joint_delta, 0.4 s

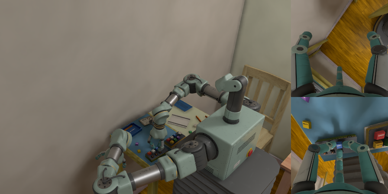R joints 89 9 -105 106 -122 88 29, 402 36 44, 1 2 -100, -72 -69 -2, 19, tips 0 -19 147, 15 9 147, -14 8 147. L joints 70 73 -74 131 -149 107 -87, 418 369 105, 30 12 -95, -32 -92 -21, 142, tips 0 82 147, 71 -41 147, -71 -41 147. Torso joints 344. Base. Camera -406 955 1211, 58 -59 -56, -70 -72 2

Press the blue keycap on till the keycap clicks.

R511506506515507507503517t500493500i507504500m492505500 B500500500
